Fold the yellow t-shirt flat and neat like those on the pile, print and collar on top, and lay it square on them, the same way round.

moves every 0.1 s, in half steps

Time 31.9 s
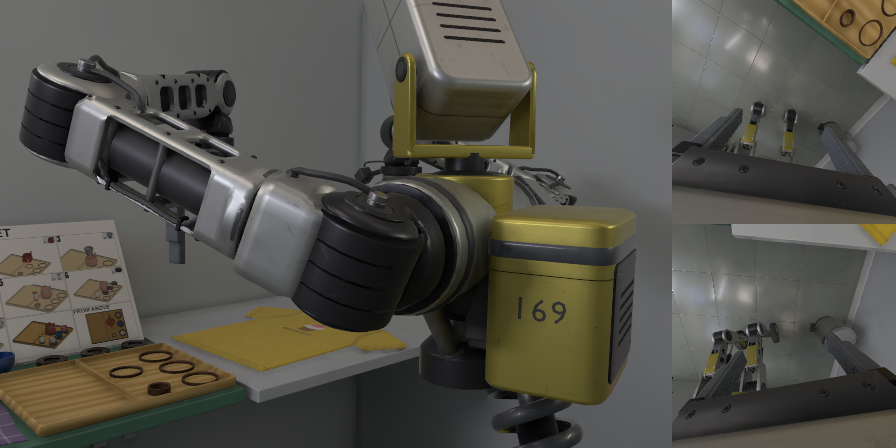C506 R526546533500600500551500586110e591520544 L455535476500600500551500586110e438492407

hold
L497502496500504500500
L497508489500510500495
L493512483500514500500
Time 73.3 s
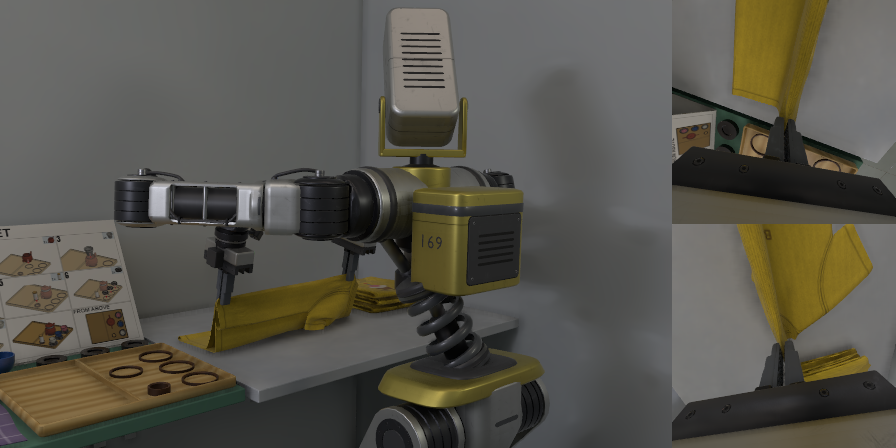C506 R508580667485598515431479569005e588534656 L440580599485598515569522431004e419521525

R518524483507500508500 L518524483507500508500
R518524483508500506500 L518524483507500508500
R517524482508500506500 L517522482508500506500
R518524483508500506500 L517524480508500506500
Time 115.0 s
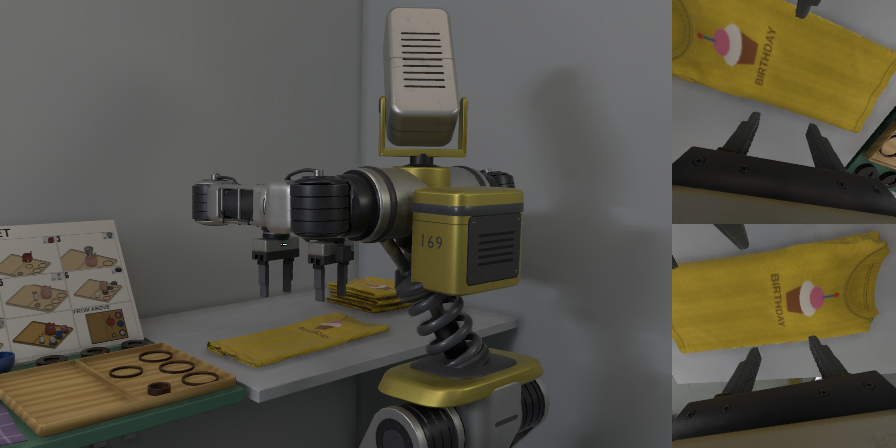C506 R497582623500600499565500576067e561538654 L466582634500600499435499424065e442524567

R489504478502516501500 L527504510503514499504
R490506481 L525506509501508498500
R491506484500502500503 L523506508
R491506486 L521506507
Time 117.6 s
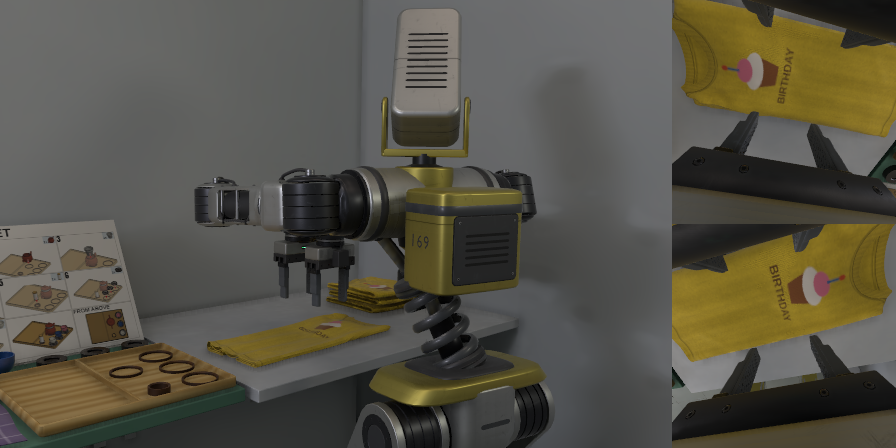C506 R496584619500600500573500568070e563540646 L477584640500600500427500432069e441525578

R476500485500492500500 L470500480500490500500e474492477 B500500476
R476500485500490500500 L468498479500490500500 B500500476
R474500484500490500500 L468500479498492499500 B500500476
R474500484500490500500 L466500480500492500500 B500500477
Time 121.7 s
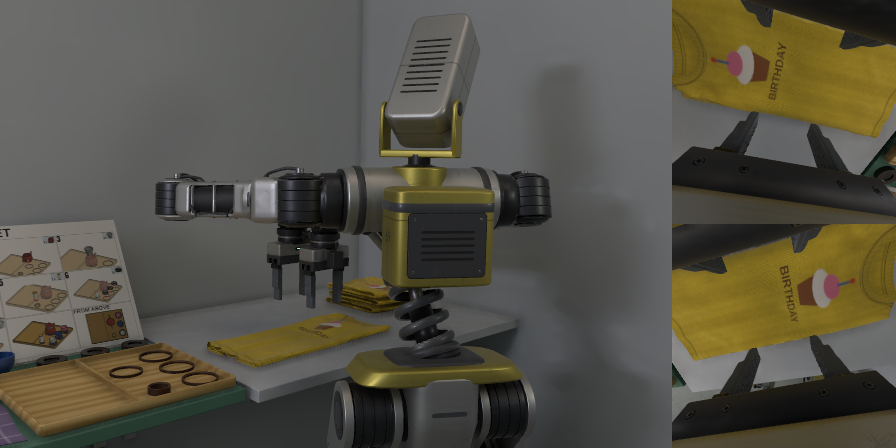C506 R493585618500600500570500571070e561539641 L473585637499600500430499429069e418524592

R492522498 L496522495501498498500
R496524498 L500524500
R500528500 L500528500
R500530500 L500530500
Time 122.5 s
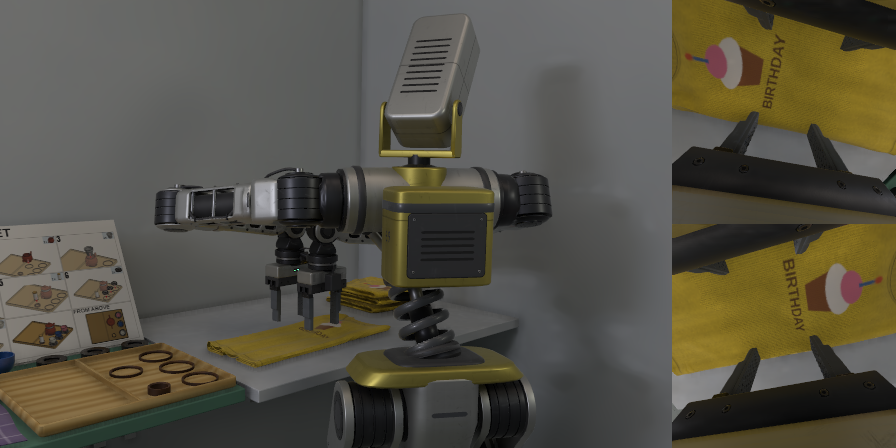C506 R492598617501600500570500572070e561545639 L473598636500600500430500428069e418530591

R500530500 L500530500
R500526500 L500526500
R500520500 L500522500
R500518500 L500516500
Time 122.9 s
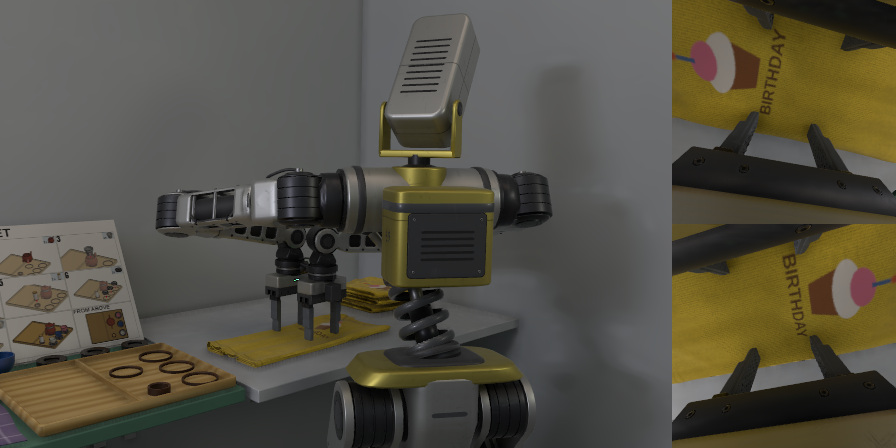C506 R492603617500600500570500572070e561548638 L473603637500600500430500428069e418532592

R500512500 L500510500
hold
hold
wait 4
R500502500 L500504500
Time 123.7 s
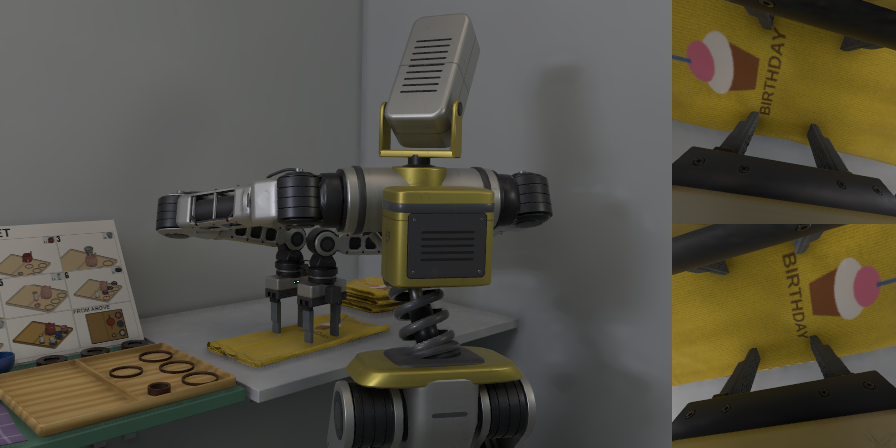C506 R492604617500600500570500572070e561548638 L473604637500600500430500428069e418533592

R500504500 L500508500
R500504500 L500508500
L500508500
R500502500 L500508500
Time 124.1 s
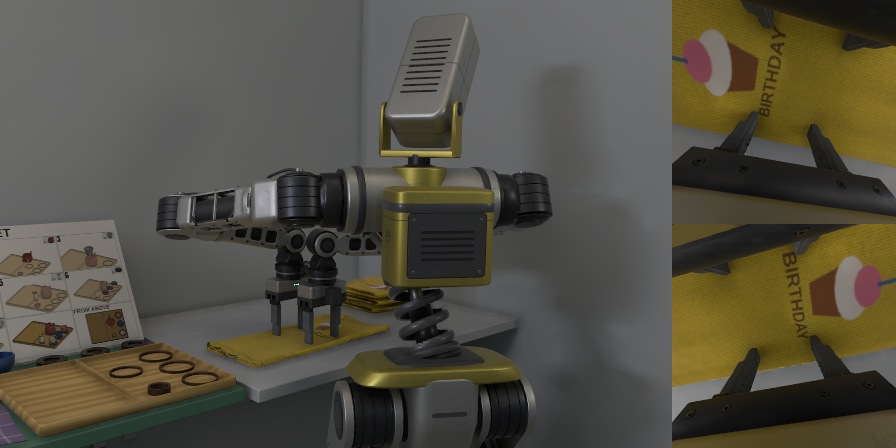C506 R492605617500600500570500572070e561549637 L473606637500600500430500428069e419533592

R500504500 L500508500
L500508500
R500502500
R500504500
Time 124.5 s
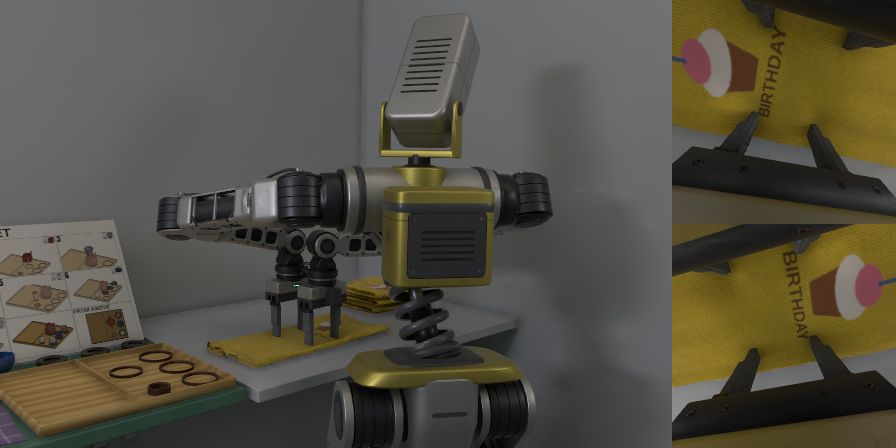C506 R492605617500600500570500572070e561549637 L473606637500600500430500428069e419534592

hold
R499502502 L501508498
R499502502
R500504500 L498506499
R500504500500500500491 L498506499498500499494
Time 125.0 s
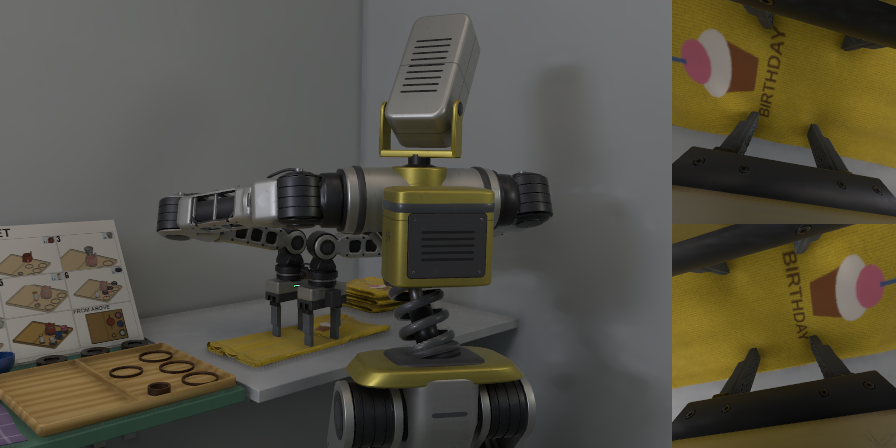C506 R492606617500600500570500572070e562549637 L473606637500600500430500429069e419534592

hold
R500504500
R500504500500500500503 L501508498
R500504500500500500495 L501508498500500500493
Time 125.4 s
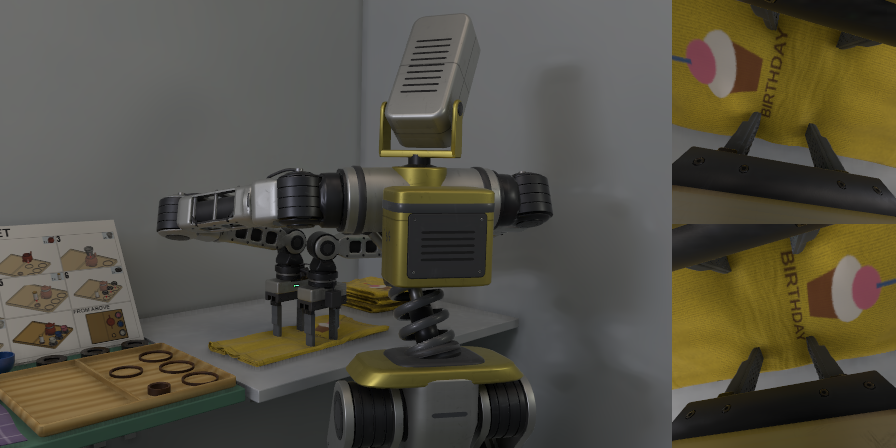C506 R492606617500600500570500572063e562550637 L473606637500600500430500428063e419534592

R500506500
hold
hold
R500504500500500500494 L498508499498500499494
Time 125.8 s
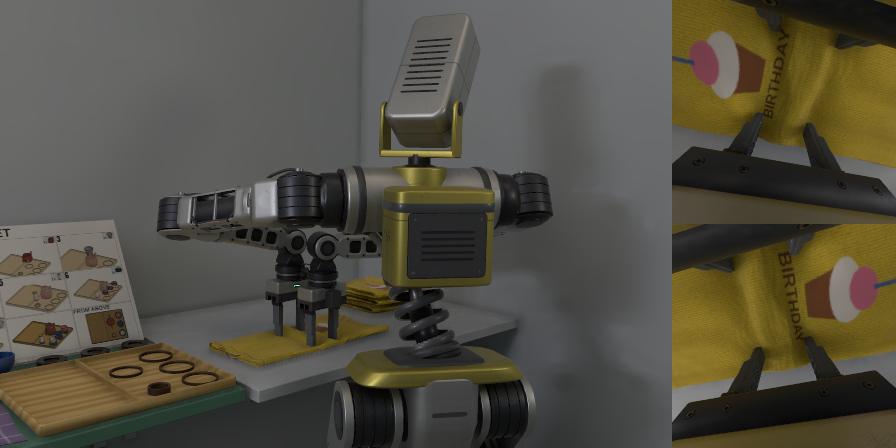C506 R492606617500600500570500572051e562550637 L473606637500600500430500429051e419534592

hold
R499506502 L500506500500500500500
hold
R502506501500500500493 L498508499500500500493
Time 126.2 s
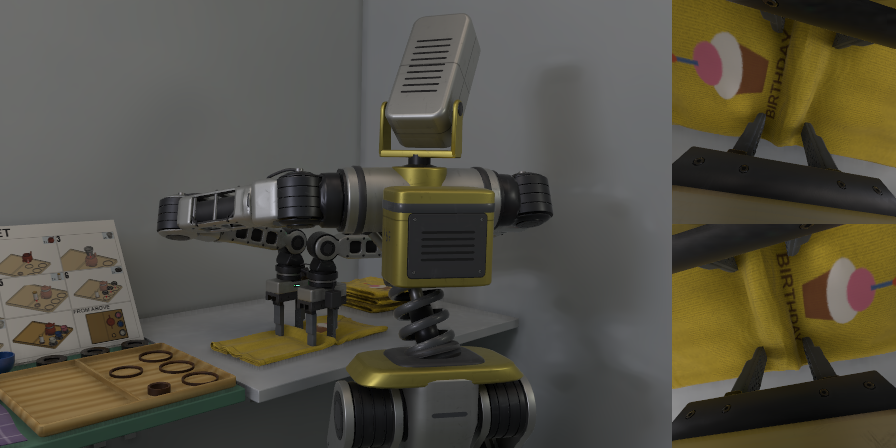C506 R492606617500600500570500572044e562550637 L473606637500600501430500429045e419534592

hold
hold
hold
R500506500498500499494 L499506497498500499494
hold
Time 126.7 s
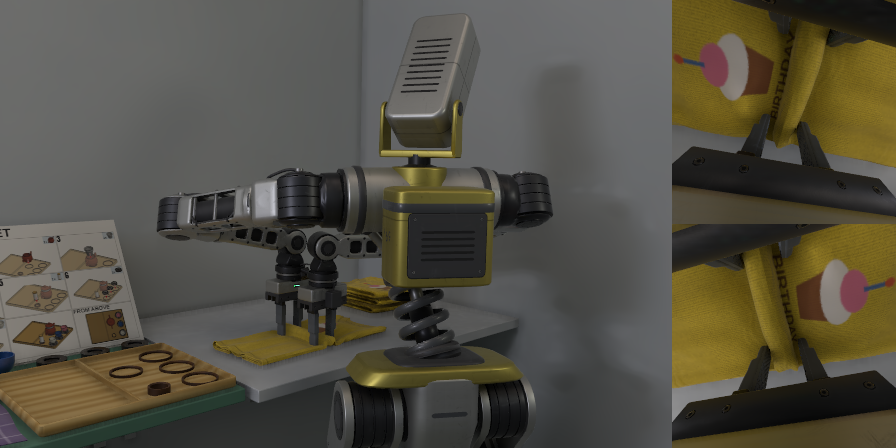C506 R492606617500600500570500572039e562550637 L473606637500600500430500429039e419534592

L500508500
hold
R500506500500500500493 L499508497500500500493
hold
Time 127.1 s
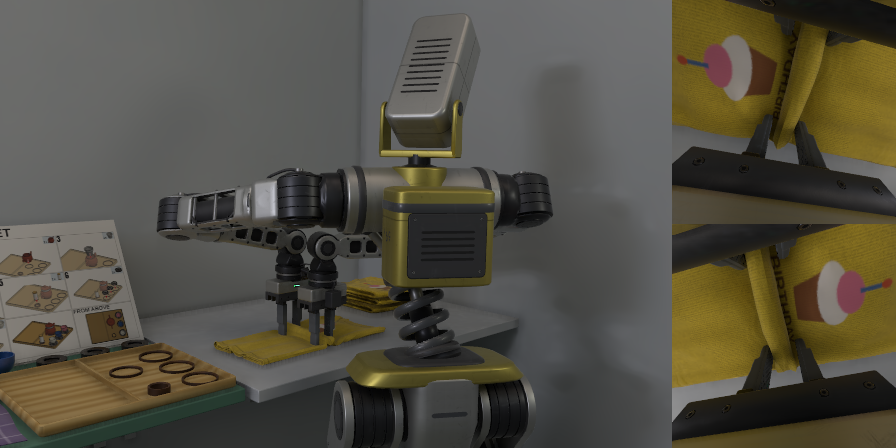C506 R492606617499600500570500572032e562550637 L473606637500600501430500429032e419534592

L498506499
hold
R502506501500500500494 L500508500498500499494
hold
L499506497
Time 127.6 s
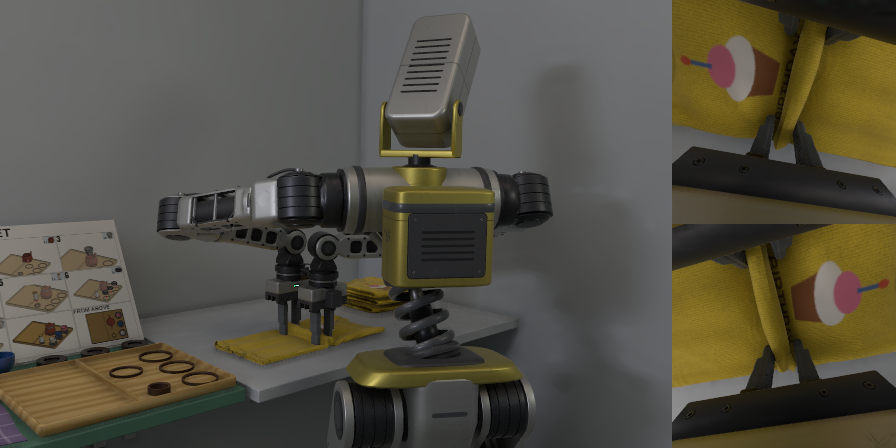C506 R492606617499600500570500572027e562550637 L473606637500600500430500429027e419534592

R500508500
R500508500499502497493 L499506497500500500494
hold
R502506501 L500508500
hold
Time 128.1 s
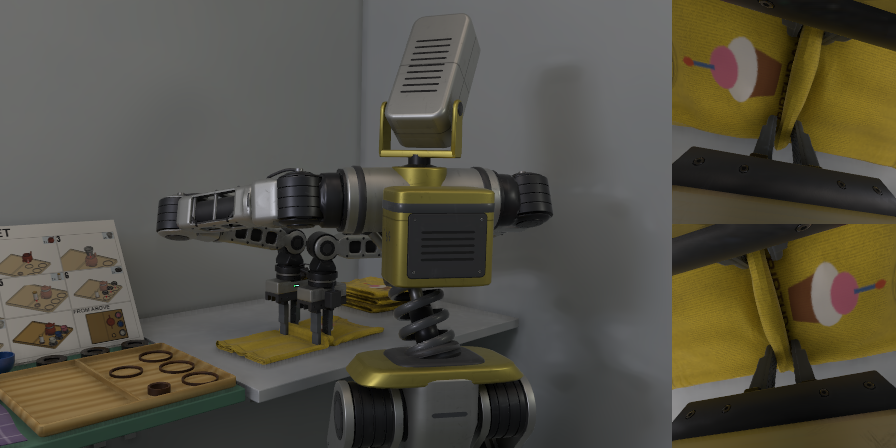C506 R492606617500600500570500571021e562550637 L473606637500600501430501429021e419534592

R502508501500500500493 L498506499498500499492
hold
R500506500
L499508497
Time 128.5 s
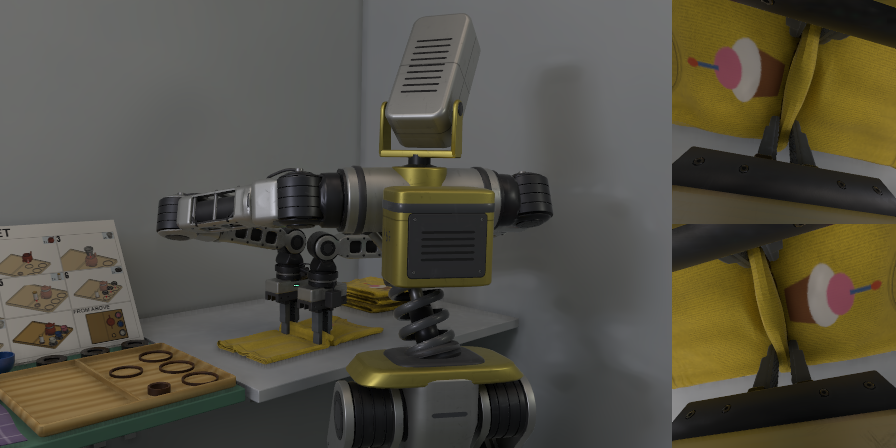C506 R492606617500600500570500571015e562550637 L473606637500600501430501429015e419534592

R500508500500500500492 L499508497499500502493
R500508500500500500492 L498508499499500502493
R500508500498500499495 L498508499498500499495
R500506500498500499495 L498508499498500499495
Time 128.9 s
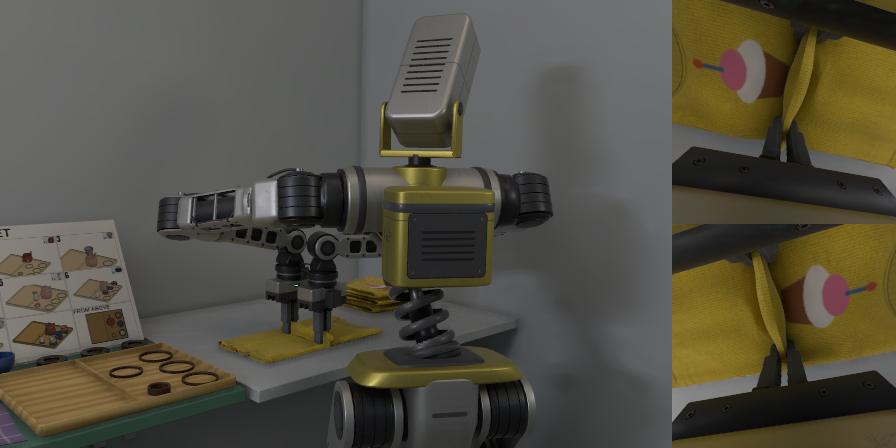C506 R492606617500600500570500571009e562550637 L473606637500600501430501429009e419534592

hold
R500508500
hold
hold
hold
L499506497
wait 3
R500500500 L496500498
R502492501 L497494496
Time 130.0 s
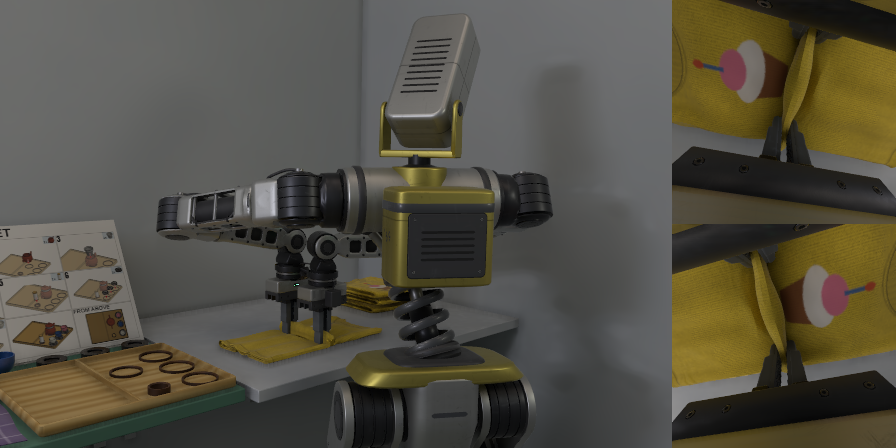C506 R492606617500600500570500571009e562550637 L473605636500600500430500429009e419534592

R500486500 L496488498
R501480498500498500500 L498480499
R501478498 L500478500
R500476500 L500476500
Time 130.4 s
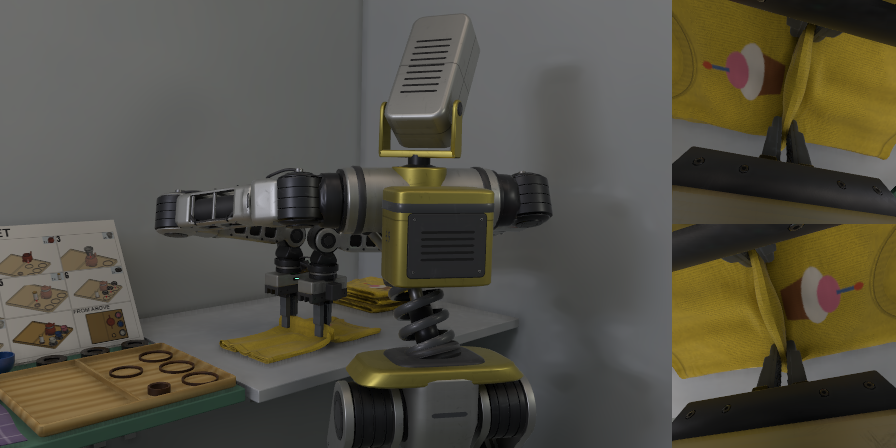C506 R492601617500600500570500572009e562548638 L472601636500600500430500429009e418532591

R500474500 L500474500
R500472500 L500474500
R500472500 L500472500
R500472500 L499470502
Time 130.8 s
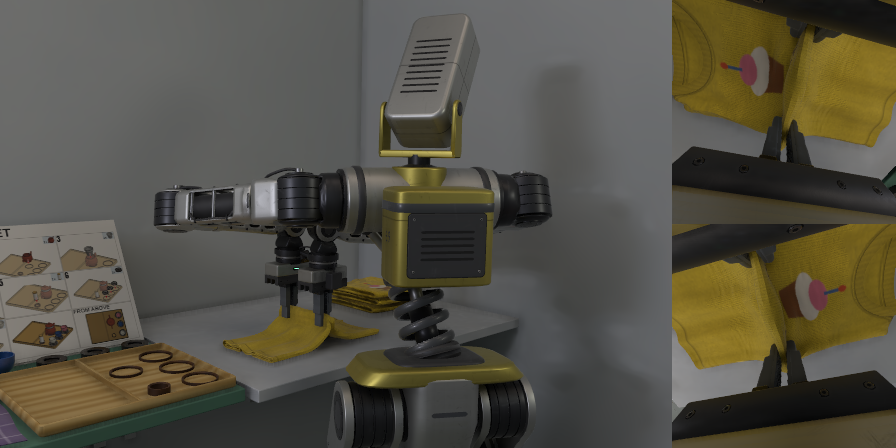C506 R492595617500600500570500572009e561546639 L472595636500600500430500429009e417530591

R500470500 L500470500
R500468500 L500468500
R500466500 L500466500
R500466500 L500466500
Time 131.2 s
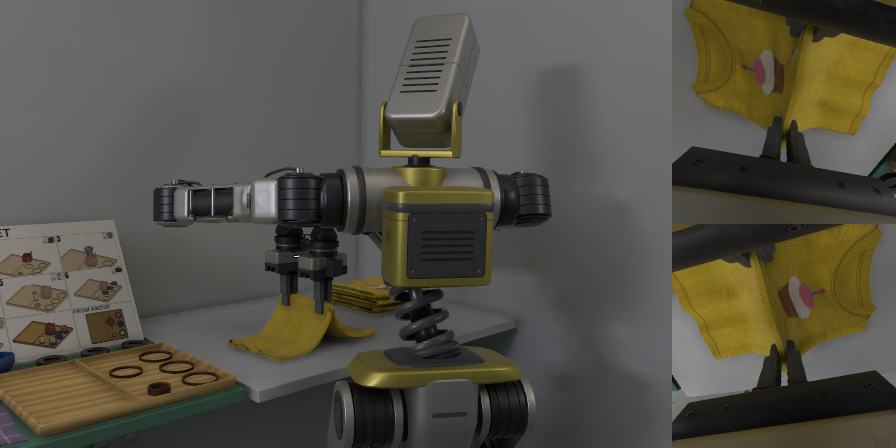C506 R492588617500600500570500572009e561543640 L472588636500600500430500429009e417527590

R500466500 L500466500
R500466500e498468508 L500466500
R498464499e497456510 L500464500
R500464500e498460508 L500464500
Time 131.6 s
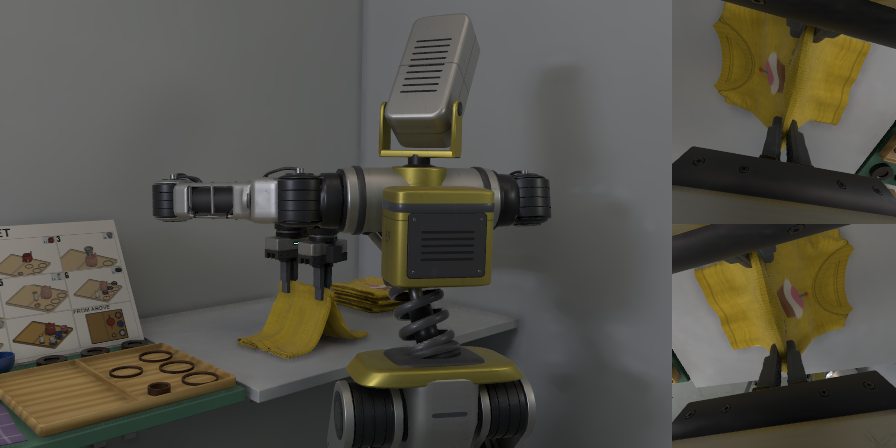C506 R492580617500600500569500572009e560536641 L472580636500600500430500429009e417525590

R500464500e501462507 L500464500
R500464500e499456506 L500464500
R500464500e500462504 L500466500
R500466500e499474502 L500466500
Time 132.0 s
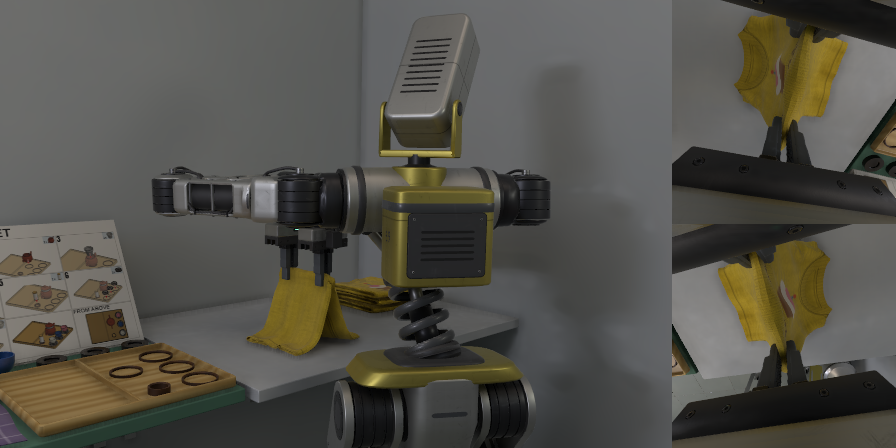C506 R492572617500600500570500572009e560527642 L472572636500600500430500429009e417521590

R500468500e499468502 L499466502
R500468500e501460503 L500468500
R500468500 L500470500
R500470500 L500470500
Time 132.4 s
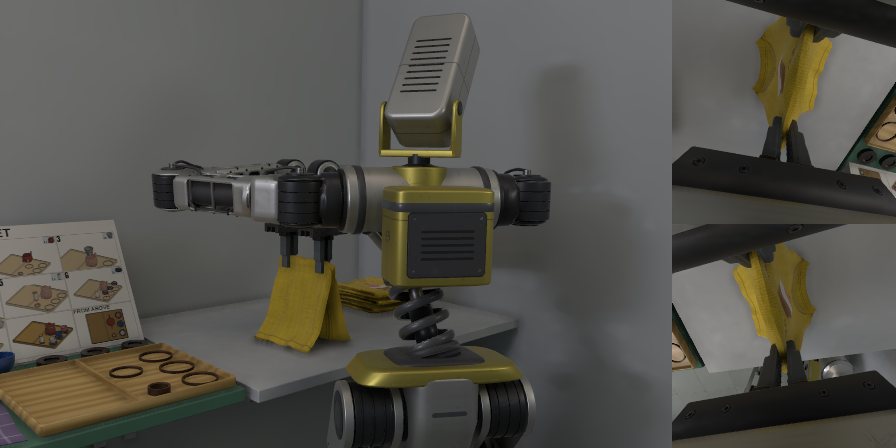C506 R492565617500600500570500572009e559520642 L472565636500600500430500429009e417519591

R500472500e503474499 L500472500
R500472500e501468498 L500472500e504484505
R500474500e503470499 L500472500
R501476498e501472498 L502474501
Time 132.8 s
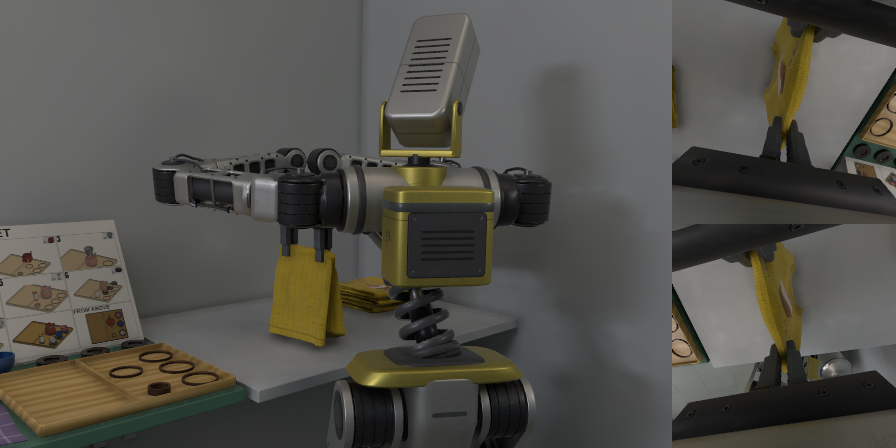C506 R492559617500600500570500572009e560514642 L472559636500600500430500429009e417516591

R500480500e499480497 L500480500
R500478500 L499480502
R500482500 L500482500
R500484500 L500484500
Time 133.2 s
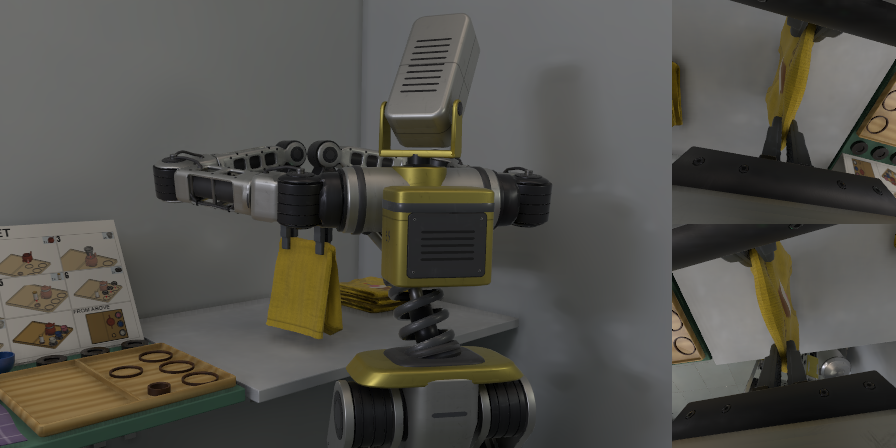C506 R492555617500600500570500572009e560511642 L472555636500600500430500429009e418514591

R500490500
hold
hold
hold
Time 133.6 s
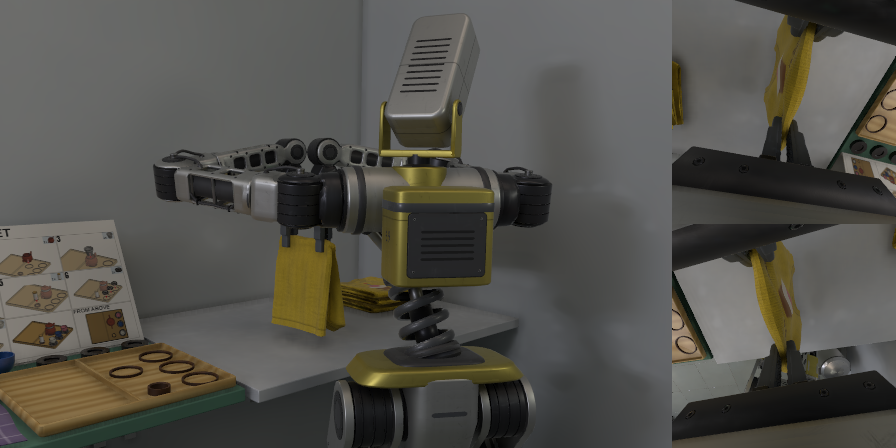C506 R492554617500600500570500572009e559510642 L472554636500600500430500429009e418514591

hold
hold
hold
hold
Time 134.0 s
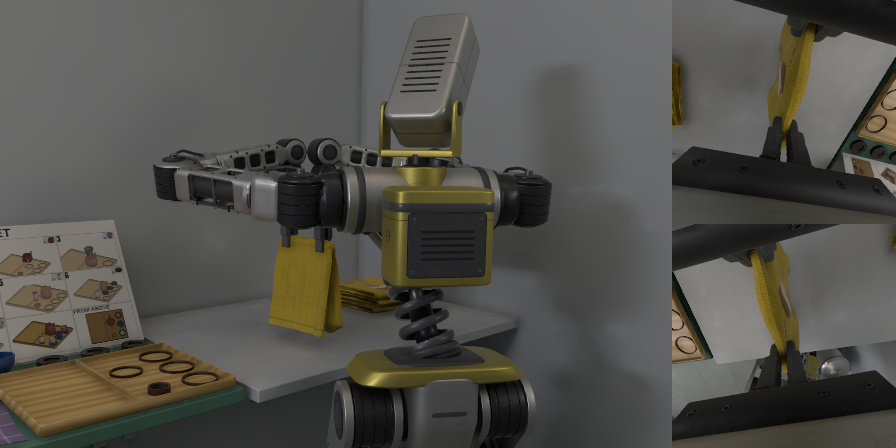C506 R492554617500600500570500572009e559510642 L472554636500600500430500429009e418514591

hold
hold
hold
hold
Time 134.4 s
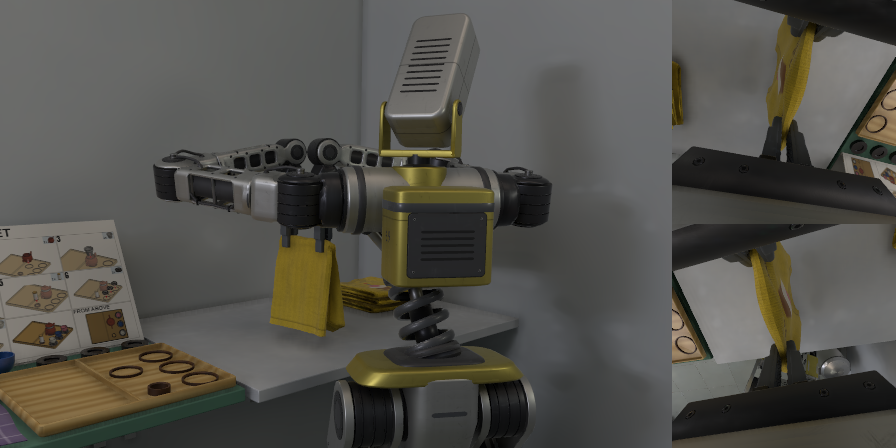C506 R492554617500600500570500572009e559510642 L472554636500600500430500429009e418514591

hold
hold
hold
hold
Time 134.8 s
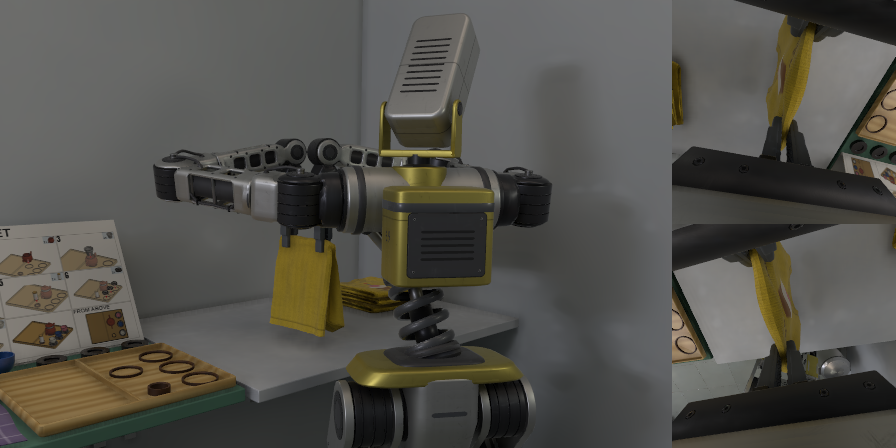C506 R492554617500600500570500572009e559511642 L472554636500600500430500429009e418514591

hold
hold
hold
hold
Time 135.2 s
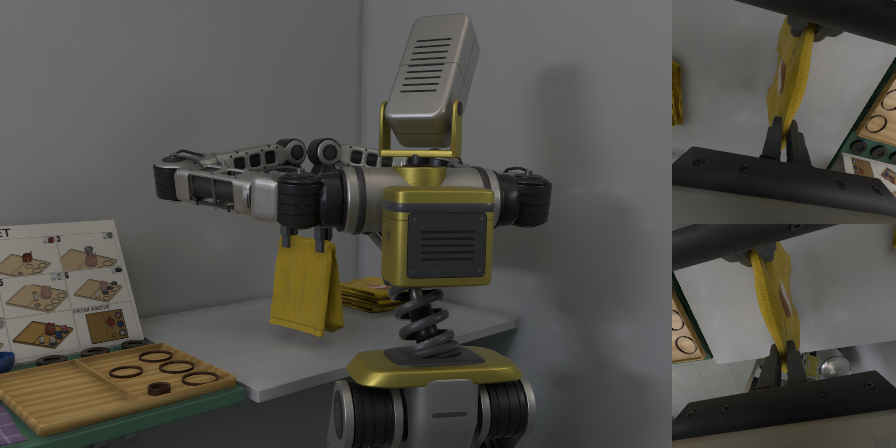C506 R492554617500600500570500572009e559510642 L472554636500600500430500429009e418514591

hold
hold
hold
hold
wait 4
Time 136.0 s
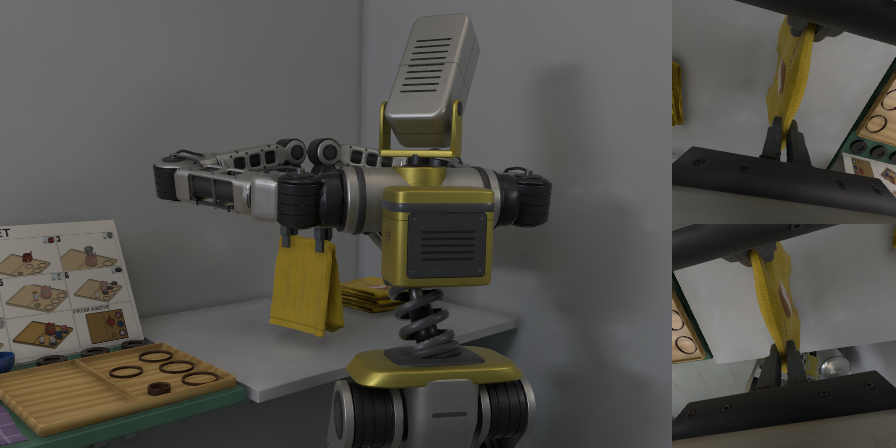C506 R492554617500600500570500572009e559510642 L472554636500600500430500429009e418514591

R502496508501498498500 L502496505501494498500
R505494516505494496500e504478497 L502492513502490496500
R507492522505490496500e508470498 L502490517504490497500
R507490524505488496500e510474498 L501490516505490496500
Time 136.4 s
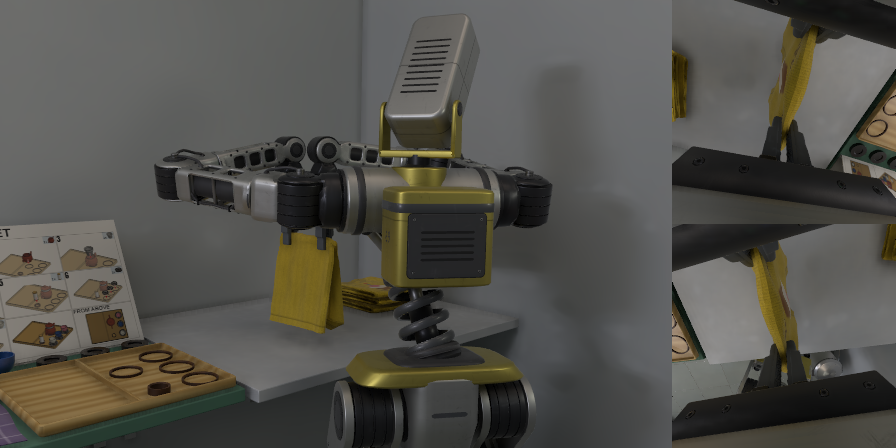C506 R494553621502600502566497575009e560507641 L473553639502600502435503424009e418513592

R508490527505488496500 L501490516505488496500
R508490527506488494500 L500492518505486496500
R510490528506488494500 L501490519506486494500
R509490530506486497500 L503490520507486495500
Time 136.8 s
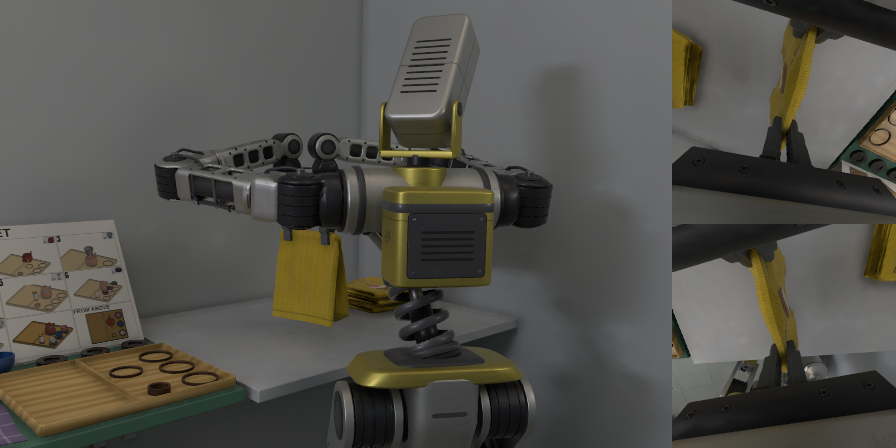C506 R495551627506600506558491581009e561504641 L473551643506600506443508419009e418513592

R511490531507486495500e510478498 L503490520506486497500
R510488532507486495500e510466494 L503488520507486495500
R509488534507484495500e509474496 L502488522507484495500
R511488535507484495500 L501488523507484495500
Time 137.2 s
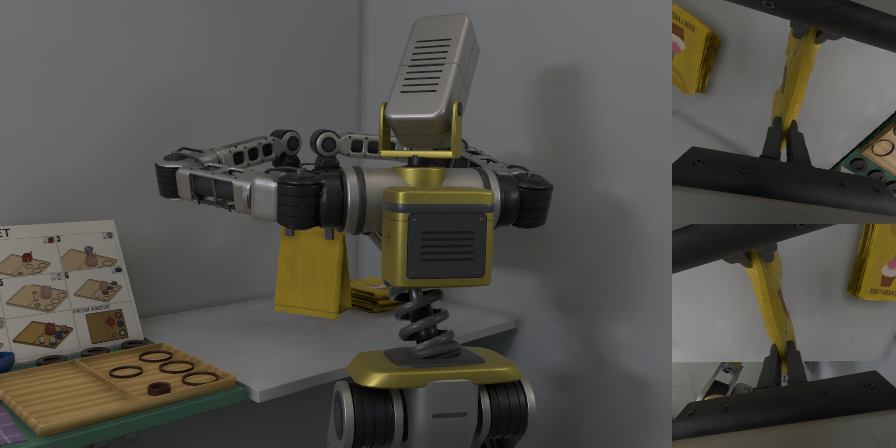C506 R497548634508599513548485586009e564499641 L473548647508599512453514413009e419513593

R512488538507484495500 L503488524507484495500
R512488538509482496500 L504488522509482496500
R511488540509482496500 L504488522509482496500
R511488540509482496500 L505488525509482496500
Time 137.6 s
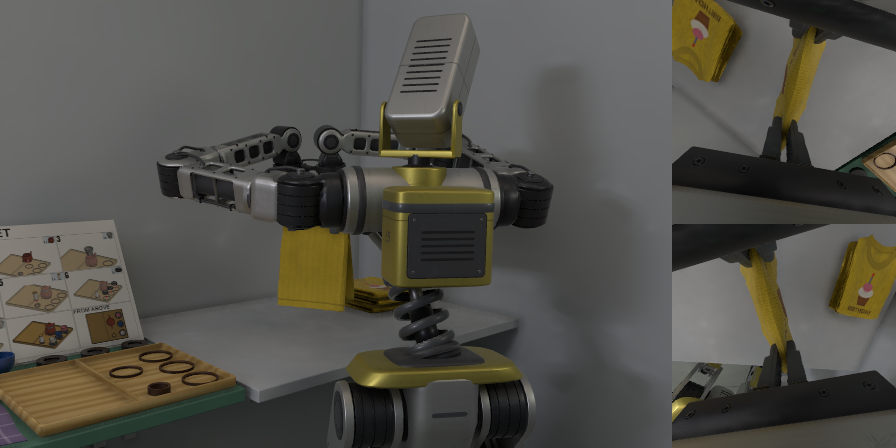C506 R500546643509598520536478591009e566498641 L474546652509598519465521409009e419512594

R510488541510482494500 L504490527509482496500
R511490544512482495500 L504490527510482494500
R511490544511480497500 L507490526512480495500
R511490544511480497500 L508490527511480497500
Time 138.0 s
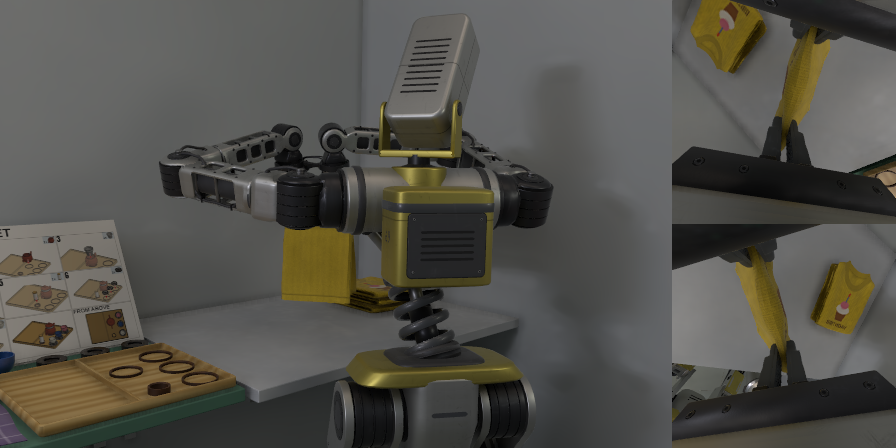C506 R502544652509595528522470593009e569497642 L476544658509596528479529407008e420512595

R511490547511480497500 L507490529511482497500
R510492546513480498500 L506492528513480498500e509490509
R509492548513480498500 L507492529513480498500e509488509
R511492549513480498500 L507492529513480498500
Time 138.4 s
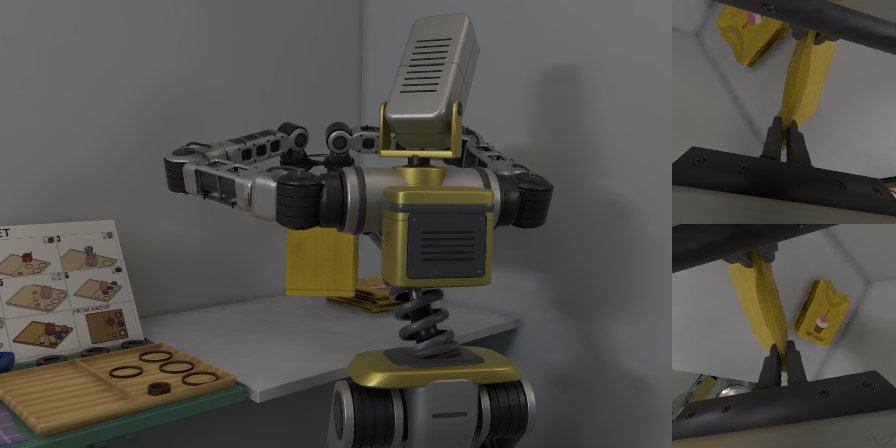C506 R504542663506592538507462592009e573496643 L477542665506593537493538408008e422510597

R511494549512482499500e523494503 L506496531513480498500
R509496548512480499500e525496504 L509498530512480499500
R508498549512480499500e524500506 L509496530512480499500
R510500550513480500500e526504507 L511496531513480500500
